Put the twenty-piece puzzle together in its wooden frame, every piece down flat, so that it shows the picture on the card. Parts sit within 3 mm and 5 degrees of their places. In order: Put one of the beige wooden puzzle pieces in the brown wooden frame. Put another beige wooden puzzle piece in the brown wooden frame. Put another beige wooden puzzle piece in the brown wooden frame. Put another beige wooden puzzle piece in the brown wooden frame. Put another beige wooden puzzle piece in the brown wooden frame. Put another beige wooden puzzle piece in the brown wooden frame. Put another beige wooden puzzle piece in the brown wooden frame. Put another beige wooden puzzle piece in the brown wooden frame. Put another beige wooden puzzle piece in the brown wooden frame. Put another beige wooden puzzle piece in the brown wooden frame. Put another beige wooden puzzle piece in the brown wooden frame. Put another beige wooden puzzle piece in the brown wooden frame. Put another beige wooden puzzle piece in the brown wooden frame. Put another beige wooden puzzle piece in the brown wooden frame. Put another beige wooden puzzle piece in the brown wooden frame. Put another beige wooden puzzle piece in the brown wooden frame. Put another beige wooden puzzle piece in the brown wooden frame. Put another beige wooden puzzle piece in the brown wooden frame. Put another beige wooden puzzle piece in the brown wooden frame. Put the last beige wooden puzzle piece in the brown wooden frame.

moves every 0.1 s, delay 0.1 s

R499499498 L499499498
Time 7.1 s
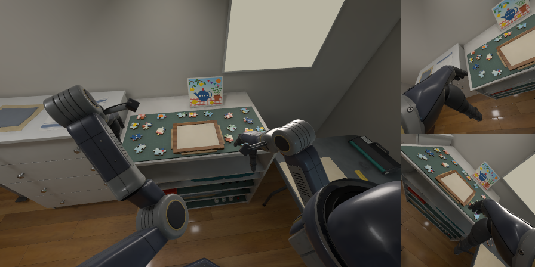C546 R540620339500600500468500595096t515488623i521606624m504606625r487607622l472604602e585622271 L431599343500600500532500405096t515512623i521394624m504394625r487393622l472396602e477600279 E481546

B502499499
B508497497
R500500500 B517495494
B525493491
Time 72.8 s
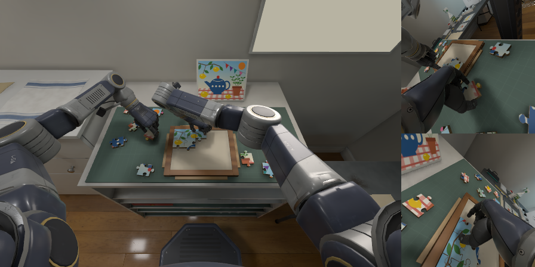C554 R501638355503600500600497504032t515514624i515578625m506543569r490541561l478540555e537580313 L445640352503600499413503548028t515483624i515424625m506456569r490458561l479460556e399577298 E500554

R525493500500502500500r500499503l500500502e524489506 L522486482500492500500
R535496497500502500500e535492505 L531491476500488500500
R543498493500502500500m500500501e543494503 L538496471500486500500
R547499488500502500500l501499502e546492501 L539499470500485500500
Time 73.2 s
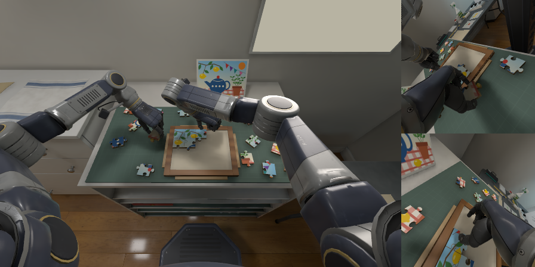C554 R511635355503600500600497502032t515514624i515579625m506543574r490540565l478540558e548576315 L454635345502600499407502537028t515483624i515424625m506456569r490458561l479460556e393576293 E500554

R547499483500503500500e547492497 L537501472500486499500
R547499476e548492493 L531504476500488499500
R547499471499502500500e549484490 L524505481500491500500
R547500465499503500500e545471489 L517506487500494500500
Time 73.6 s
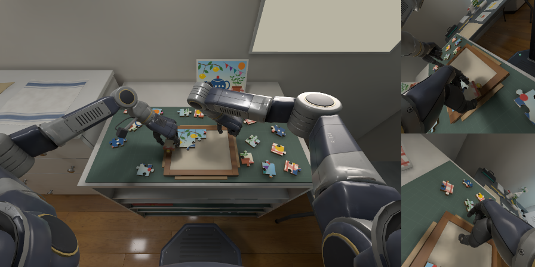C554 R532634348503600501600497498033t515514624i515579625m506543574r490540566l479539560e570572314 L470636334502600500401502517028t515483624i515424625m506456569r490458561l479460556e389578288 E500554

R546500460e541459487 L512506490500496499500
R544500456500502500500e535456484 L507505493500497499500
R540502454499503500500e532469481 L503503496500498500500t501494500l500500499
R533504459e528485481 L502502498
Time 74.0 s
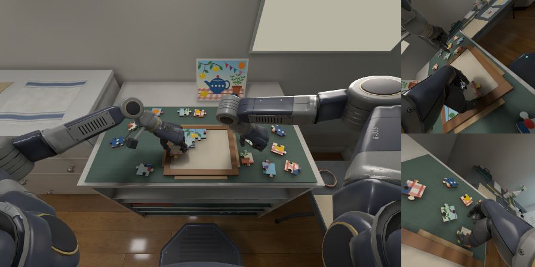C554 R552635330503600501600497495033t515514624i515579625m506543574r490540566l479539560e589556307 L475638329503600500400503509028t515483624i515424625m506456569r490458561l479460556e389579287 E500554

R526505467499501500500
R519505475 L500500500
R512506482500501500500
R507505489
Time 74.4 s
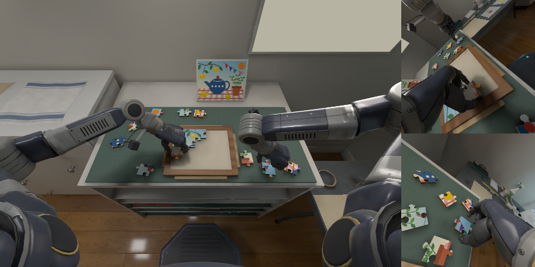C554 R564637315502600500600498493033t515514624i515579625m506543574r490540566l479539560e600553299 L476639329503600500400503509028t516483625i515424625m506456569r490458561l478460555e389580287 E500554

R504504493
R502503496
R501501498
hold
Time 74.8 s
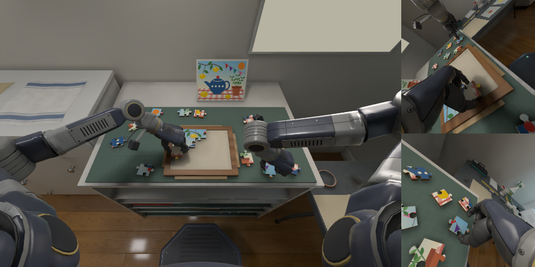C554 R566639312502600500600498493033t515514624i515579625m506543574r490540566l479539560e602554298 L476639329503600500400503509028t516483625i515424625m506456569r490458561l478460555e389580287 E500554

R500500499
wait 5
R499499499 L499500499
hold
hold
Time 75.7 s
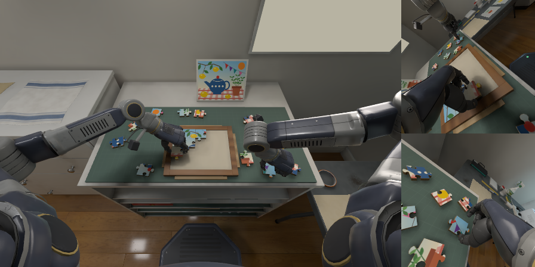C554 R566639312502600500600498492033t515514624i515579625m506543574r490540566l479539560e602554298 L475639329503600500400503509028t516483625i515424625m506456569r490458561l478460555e389580287 E500554

hold
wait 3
R500505500 L500499500500499500500
R499510500
R499511499 L501500500500499500500
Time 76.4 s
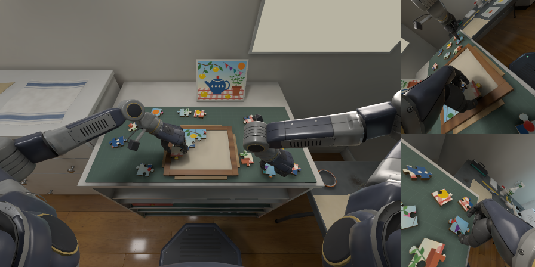C554 R566640312502600500600498492033t515514624i515579625m506543574r490540566l479539560e602555298 L475639329503600500400503508028t516483625i515424625m506456569r490458561l478460555e389580287 E500554

R500510499e494505504 L501501500
R500507499 L500502499
R500504499 L499502499
R500503499 L500503499
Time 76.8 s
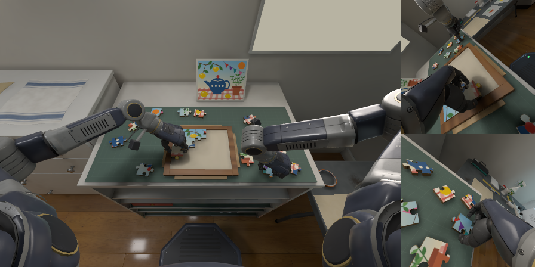C554 R566644312502600500600498493033t515514624i515579625m506543574r490540566l479539560e601556299 L475639330503600499400503507028t516483625i515424625m506456569r490458561l478460555e389580287 E500554

L500503499
L500502499
L500502499
hold
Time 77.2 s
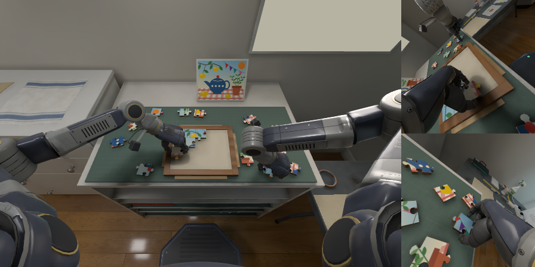C554 R566645312502600500600498492033t515514624i515579625m506543574r490540566l479539560e601557299 L475641330503600500400503508028t516483625i515424625m506456569r490458561l478460555e389581287 E500554

hold
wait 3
Rt500505500i500495500 Lt500497500i500502500
Lt500501500i500501500
Ri500495500 Lt500502500i500499500
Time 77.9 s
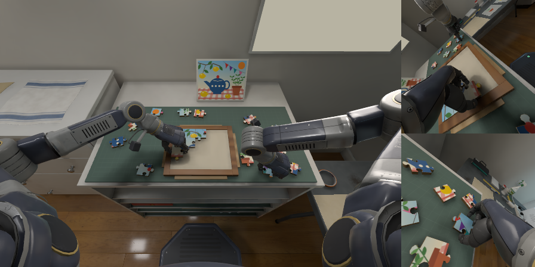C554 R566645312502600500600498492031t515515624i515578625m506543574r490540566l479539560e601557299 L475641330503600499400503507028t516483625i515424625m506456569r490458561l478460555e389581287 E500554

Rt499501500i500499500 Lt500503500i500497500
Rt500504500i501496500m500500498r500500499l500500498
Rm500500497r500500497 Lt500502500
Rt500505499i500495499m500500497l500500497
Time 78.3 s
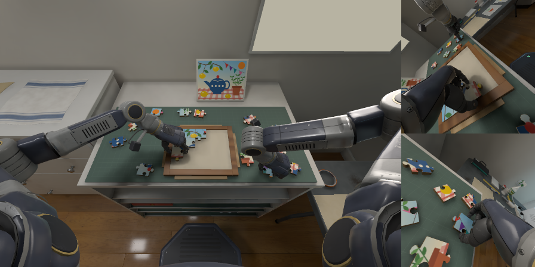C554 R566645312502600500600498492028t515517624i515576625m506543574r490540566l479539560e601557299 L475641330503600499400503507031t515485625i515422625m506456569r490458561l478460555e389581287 E500554

Ri500495499m500500497r500500497
Rm500500497r499501498l500501498
hold
hold
R500493499 L500495499
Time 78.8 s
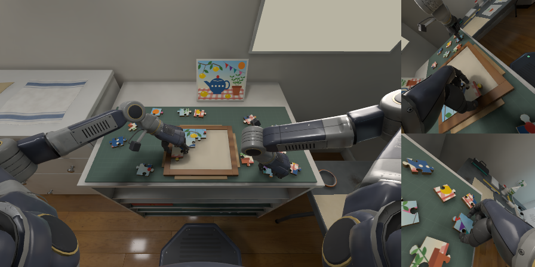C554 R566645312502600500600498492027t515517624i515575625m506543569r490541561l478540556e601557299 L475641330503600499400503507033t515486625i515421625m506456569r490458561l478460555e389581287 E500554

R500486499 L500490498
R497481501500498499500 L498488497500502500500m500500502r500500502l500500502
R493480504500494499500 L496487497501506500500m500500504r500501503l501501503
R485484510500487500500 L491489495501514500500t500499500m500500504l500501504
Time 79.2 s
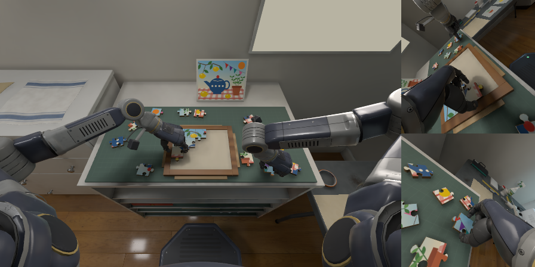C554 R565640313503600500600497494027t515517624i515575625m506543569r490541561l478540556e601554299 L475638329503600499400503509033t515486625i515421625m506456569r490458561l478460555e389580287 E500554

R478488517500479500500e483488512 L487492492500521500500m500500503r500501503e503496505
R468492525500471500500e476487516 L482495489499529500500m500500502l500500502e506494509
R460496530500464500500e474490517 L476498487500537500500e508494512
R457498533500461500500e475491514 L474499486500540500500e509493514
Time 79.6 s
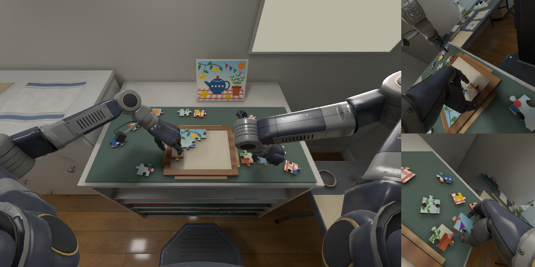C554 R555635320503600501597497525027t515517624i515575625m506543569r490541561l478540556e594549304 L469635326502600499408503539032t515486625i515421625m506456573r490460565l478461559e390578289 E500554

R456499533500460500500e479491510 L474499485500541500500e510491514
R456500533500459501500e484492507 L474500484500542501500e510491514
R457500533501459501500e489492504 L475500484500541501500e509491512
R460501532501461501500e492495503 L476501486500539501500e508489512
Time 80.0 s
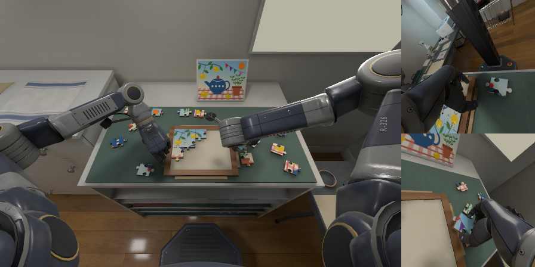C554 R538635334503600501570497571027t515517624i515575625m506543569r490541561l478540556e584545309 L459634321503600498442503582032t515486625i515421625m506456574r490460566l479461560e393574293 E500554

R463502529500465501500e494498502 L478503487500536501500e507479512
R469504524500471501500e495501502 L482505489500530501500e507476511
R476505519501477501500e496503502 L486505491500523501500e506478508
R483506513501483501500 L490506493500517501500e505488506
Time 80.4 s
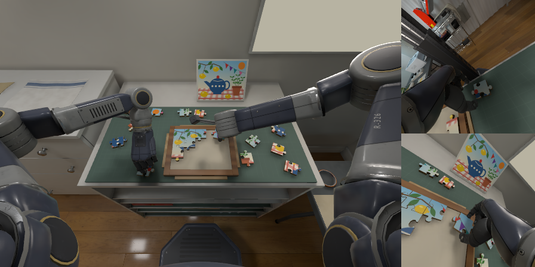C554 R519636349501600502517498599027t515517624i515575625m506543569r490541561l478540556e580544310 L448636315501600498501502600032t515486625i515421625m506456574r490460566l479461560e395566297 E500554

R489506509501488501500 L492506495500511501500e503497503
R494505505500493501500 L496505496500507500500e502499502
R497504502500497500500t501505500r500501499l501500499 L498504497500504500500e501501501
R498503501 L499502498
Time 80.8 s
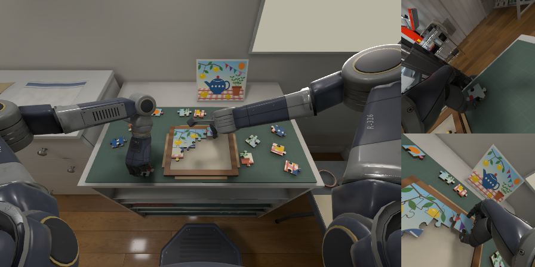C554 R513639354500600502497498600027t515517624i515575625m506543569r490541561l478540556e579545311 L444638313500600498521502598032t515486625i515421625m506456574r490460566l479461560e396563299 E500554

R499501500501499501500 L500501499
L500500499500500500500
hold
R501500499
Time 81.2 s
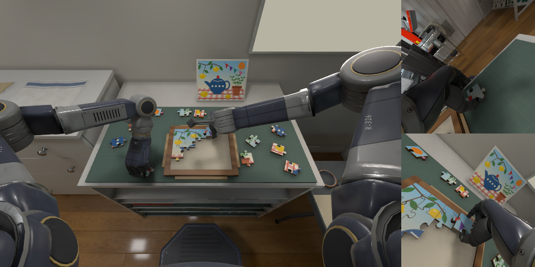C554 R513639354500600503495497600027t516517624i515575625m506543569r490541560l479540555e579546311 L444639312500600498522502598032t515486625i515421625m506456574r490460566l479461560e396563299 E500554

hold
hold
hold
R501499498 L501505499
L501510499500501500500
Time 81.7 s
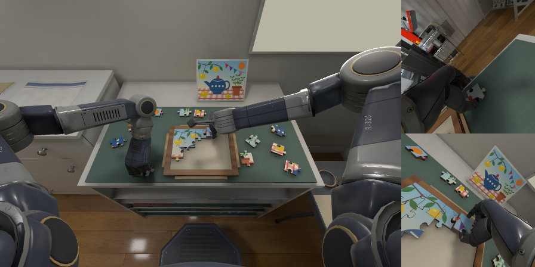C554 R513639354500600503495497600027t516517624i515575625m506543569r490542560l479540555e579546311 L444639312500600498522502598032t515486625i515421625m506456574r490460566l479461560e396563299 E500554

R501500498 L501511499
L501510500
R500502499 L501508499
R500503499 L500505499
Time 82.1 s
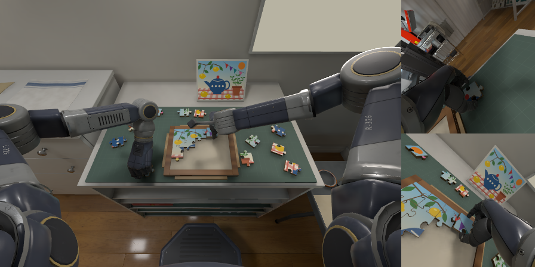C554 R513640354500600503495497600027t516517624i515575625m506543569r490542560l479540555e579546311 L444644313500600497523503597032t515486625i515421625m506456574r490460566l479461560e397566299 E500554

R500503499
R501503499 L500500499
hold
R500501499
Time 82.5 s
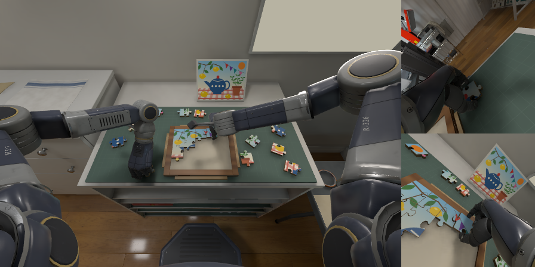C554 R513641354500600503495497600027t516517625i515575625m506543569r490542560l479540555e579548312 L444645313500600498523503597032t515486625i515421625m506456574r490460566l479461560e397567299 E500554

R500501499
hold
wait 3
Rt500502500i500498500 Lt500495500i500505500
Rt500499500i500499500
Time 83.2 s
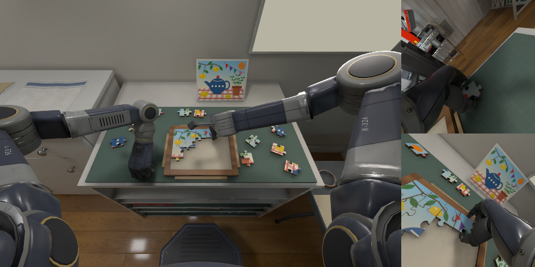C554 R513642354500600503495497600027t516517625i515575625m506543569r490542560l479540555e579548312 L444645313500600498523503597032t515486625i515421625m506456574r490460566l479461560e397567299 E500554

Rt500499500i500502500 Lt499495500i500505500
Rt500497500i500503500 Lt499499499i500501500
Ri500503500 Lt500496499i501505499m500500499r500500499l500500499
Lm500500497r500500497l501500498
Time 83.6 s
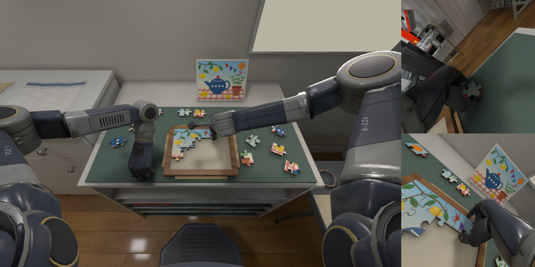C554 R513642354500600503495497600030t515516625i515577625m506543569r490542560l479540555e579548312 L444645313500600498523503597028t515483625i515424626m506456574r490460566l479461560e397567299 E500554

Lt501495499l501500497
Ri500501500 Li500504500m500500497r500500497
Lm500500497r499499498l500499498
Ri500501500
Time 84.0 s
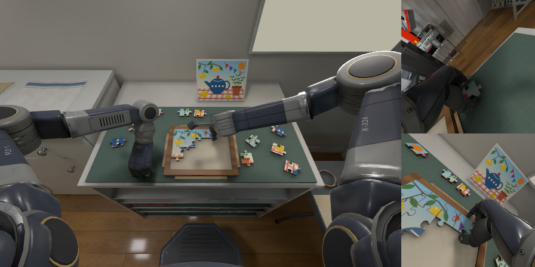C554 R513642354500600503495497600032t515514625i515578625m506543569r490542560l479540555e579548312 L444645313500600498523503597027t515482624i515425625m506456570r491460562l479461557e397567299 E500554

hold
hold
R500495499 L501493499
R501490499 L501486499e501491502
R504487503m500500502r500500502l500500502 L501481500500497500500e498487500
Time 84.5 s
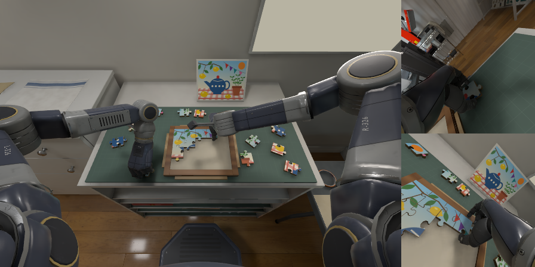C554 R513641354500600503495497600033t515514625i515579625m506543569r490542560l479540555e579548311 L444644312500600497523503597026t515482624i515425626m506456569r490459561l479460556e397567299 E500554

R509487510m500500504r500499503l500499502 L504480501500493500500
R519489521m500500504r500498503l500499503e509489494 L508483503500487500500
R529491530500501500500m500500503r500499503l500499503e511491493 L513488505500480500500
R541495533500503500500t500501500m500500502l500500502e518495490 L517493508500471500500
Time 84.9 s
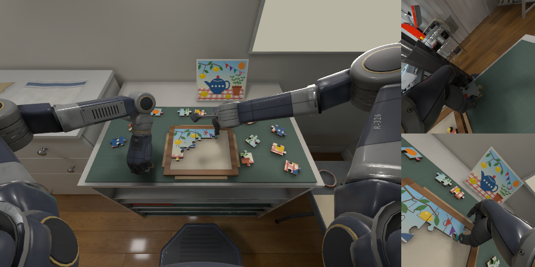C554 R517636359500600503495497600033t515514625i515579625m506543572r490540563l479539557e582543310 L446636314500600498512502599026t515482624i515425626m506456569r490459561l479460556e396563299 E500554

R550497531500505500500r500500502e519497489 L521496511500464500500
R555498520500506500500e522496486 L524498512500461500500
R557498505500508500500r500500501l501500501e526495482 L524499511500460500500
R557499487500510500500e529494477 L524499511501459500500
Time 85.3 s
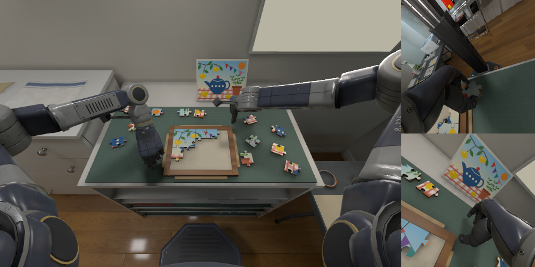C554 R538635372500600502502498600032t515514625i515579625m506543574r490540566l478539559e591541304 L455634318501600497461503592026t515482624i515425626m506456569r490459561l479460556e394565296 E500554

R555500471500511500500e534496470 L524500511501459499500
R552501458500511500500e543508460 L524500511501459499500
R547502450500511500500e545517452 L524499511501459500500
R539504450500510500500e535514454 L524499511501459500500
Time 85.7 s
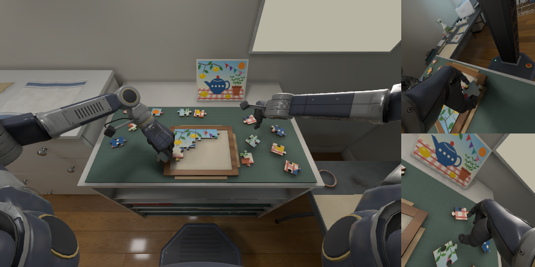C554 R563635361501600502518498598032t515514625i515579625m506543574r490540566l479539560e607540289 L466634324502600498414502551026t515482624i515425626m506456569r490459561l479460556e389568291 E500554

R531506454500509500500e523507462 L523500511501460499500
R521506466500506500500 L521500511501463499500
R512506476500504500500 L519500510501466500500e507467511
R508505484499503499500 L517500508501471500500e515456518
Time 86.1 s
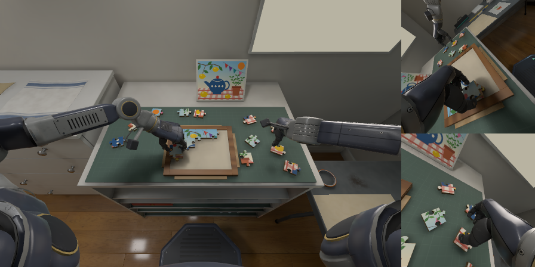C554 R577637342500600503531497595032t515514625i515579625m506543574r490540566l479539560e619545271 L476634330502600500400502492026t515482624i515425626m506456569r490459561l479460556e386563289 E500554

R505503491 L513500506501478500500e521458519
R502502495 L511500504501482500500e521465516
R501501496 L510499503500483500500e518479513
R501500496500501500500 L509499502500484499500e507501507
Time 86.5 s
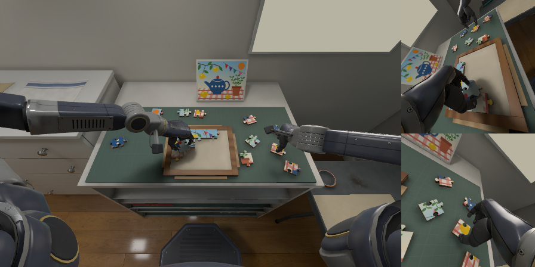C554 R579639337501600502533497594032t515514625i515579625m506543574r490540566l479539560e621546268 L482635333502600501410502456026t515482624i515425626m506456569r490459561l479460556e395545297 E500554

R500501496 L512500503500480500500e497534504
L515500507500473500500e499554506
R500500498 L517499511501468500500
L519500511501466500500
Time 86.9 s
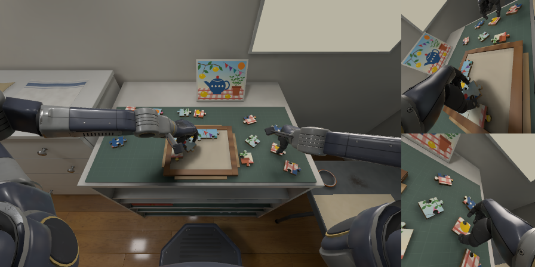C554 R580639336501600502534497594032t515514625i515579625m506543574r490540566l479539560e621546267 L488634336502600501428502430026t515482624i515425626m506456569r490459561l479460556e396556300 E500554

L520501510501466500500
L517504508501470501500e537521521
L513506506501476501500
L509506504500483500500
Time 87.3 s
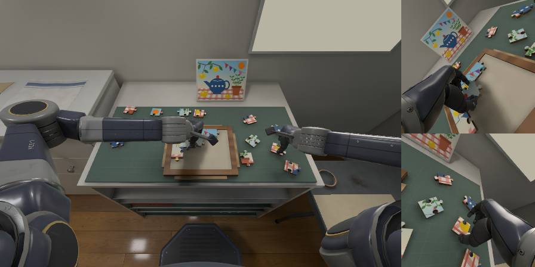C554 R580639336501600502534497594032t515514625i515579625m506543574r490540566l479539560e621546266 L496635340501600502470503405026t515482624i515425626m506456569r490459561l479460556e409571308 E500554

L505506502500489500500
L503505501501493500500
L502504500500496500500
hold
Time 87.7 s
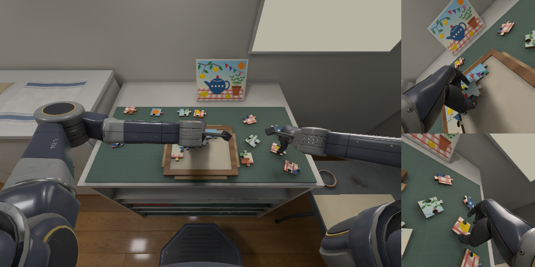C554 R580639336501600502534497594032t515514625i515579625m506543574r490540566l479539560e621546266 L499638342501600503490503401026t515482624i515425626m506456569r490459561l479460556e418576311 E500554

L499501499
L499501499
hold
hold
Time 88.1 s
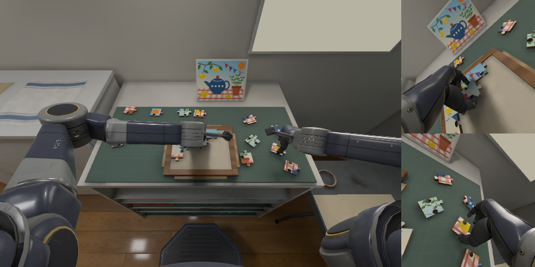C554 R580639336501600502534497594032t515514625i515579625m506543574r490540566l479539560e621546266 L499639342500600502491503400026t515482624i515425626m506456569r490459561l479460556e418576311 E500554

hold
hold
hold
hold
R498499499 L498499499
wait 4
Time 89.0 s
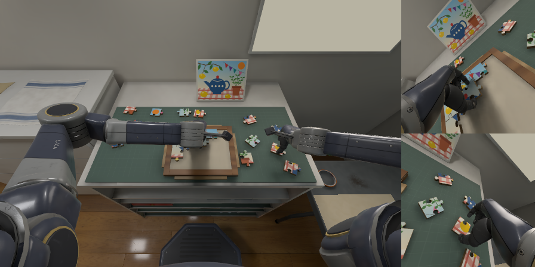C554 R579639336501600502534497594032t515514625i515579625m506543574r490540566l479539560e621546267 L499639342500600502491503400026t515482624i515425626m506456569r490459561l479460556e418576311 E500554

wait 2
R499504500 L499499500
R498509500500499500500
R499511499 L499500500
R499510499 L499501500
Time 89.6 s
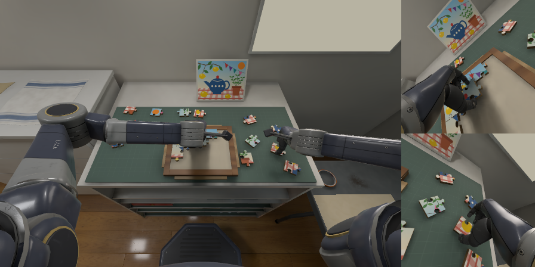C554 R579642336501600502533498594032t515514625i515579625m506543574r490540566l479539560e621548267 L499639342500600502491503400026t515482624i515425626m506456569r490459561l479460556e418576311 E500554

R499507499 L499502499
R499504499 L499502498
R499502499
R499501499 L499501499
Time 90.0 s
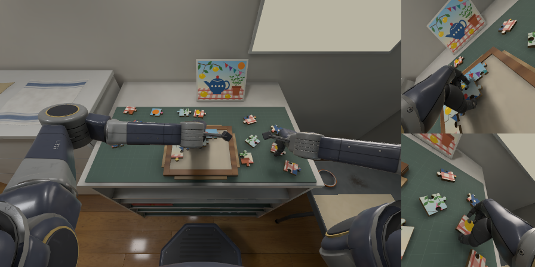C554 R579645336501600502533498594032t515514625i515579625m506543574r490540566l479539560e621552267 L499640342500600503491503400026t515482624i515425626m506456569r490459561l479460556e418577311 E500554

hold
hold
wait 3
Rt499505500i500495500 Lt500498500i500503500
Lt500501500i500501500
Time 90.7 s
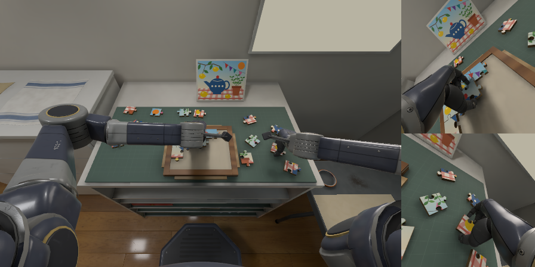C554 R579645336501600502533498594032t515514625i515579625m506543574r490540566l479539560e621552268 L499640342500600503491503400026t515482624i515425626m506456569r490459561l479460556e418577311 E500554

Rt500505500i500495500 Lt500502500i500498500
Rt500503500i500498500 Lt500503500i500497500
Rt501504499i501496499m500500498r500501498l500500498 Li500497500
Rt501505499i501495499m500500497r500500497 Li500497500m500500502r500500502l500500502
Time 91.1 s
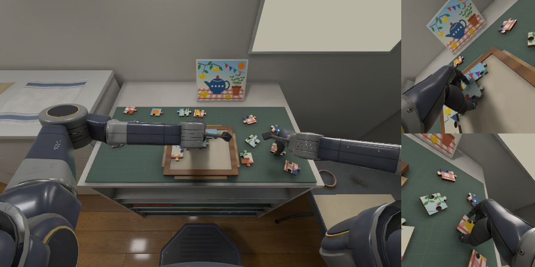C554 R579645336501600502533498594029t515516625i515576625m506543574r490540566l479539560e621552268 L499640342500600503491503400029t515484624i515423626m506456569r490459561l479460556e418577311 E500554

Rm500500497l500500497 Li500499500m500500504
Rt500505499m500500497r500500497 Lm500500504r500500502
Lm500500503r500500502l500500501
Rm500500498r500501498l500501498 Lm500500502r500500502l500500501
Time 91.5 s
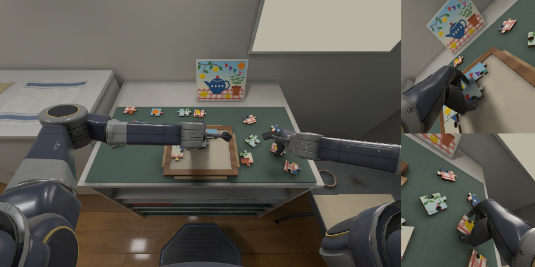C554 R579646336501600502533498594028t515517624i515576625m506543570r490540563l479539557e621552267 L499640342500600502491503400032t515485624i515421626m506456572r490459563l478460558e418577310 E500554

hold
hold
R499492499e499492501 L499496499r500501501l501501501
R499485499e498485501 L499492499
R495481498e498483501 L498489502
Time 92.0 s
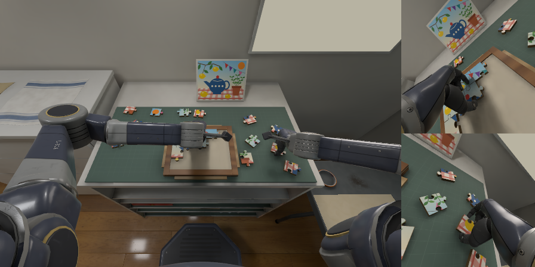C554 R579644336501600502533498594028t515517624i515576625m506543569r490541561l478540555e621551267 L499640342500600502491502400032t515485624i515421626m506456574r490459565l478460559e418577310 E500554

R489480497500499500500e497484503 L496489507
R478483496500497500500e495490509 L493491515
R467488494500496500500e492499517 L489493524
R453492492500494500500e489506528 L485495534e493492499
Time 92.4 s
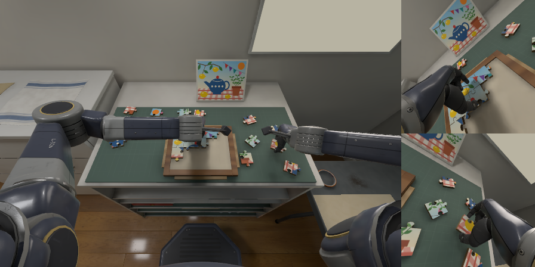C554 R574637335501600502531498595028t515517624i515576625m506543569r490541561l478540555e620545269 L498636346500600503491503400032t515485624i515421626m506456574r490460566l479461559e417574311 E500554

R442495490500493500500e483512539 L482497542500499500500e493492499
R437498488500492500500e475518546 L480498546e497495500
R436500487500492500500e468520549 L480499546501499500500e499496501
R435500488500492500500e460520549 L481500543
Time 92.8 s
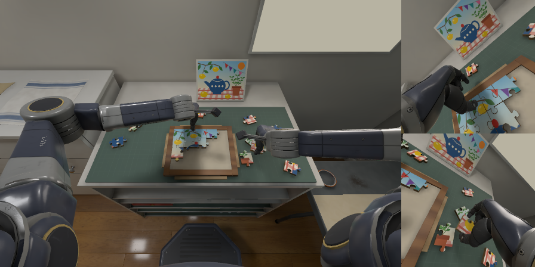C554 R554634332500600502523497597028t515517624i515576625m506543569r490541561l478540555e613550284 L492634362500600502492502400032t515485624i515421626m506456574r490460566l479461559e414571310 E500554

R435500487500492500500e452519547 L483502539
R436499487500492500500e448518542 L486504533
R436499488500492500500e444519535 L489505526501499500500
R436500488500492500500e441517529 L493505518
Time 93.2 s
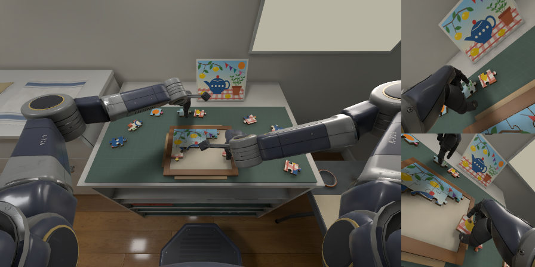C554 R522634326500600503509497600028t515517624i515576625m506543569r490541561l478540555e593557305 L483635382500600502492502400032t515485624i515421626m506456574r490460566l479461559e416570311 E500554

R436500488500492500500e440513523 L495505511
R440501488500493501500e443512515 L497505506
R445502489500493501500e449510509 L498504503
R455504491500494500500e458507505
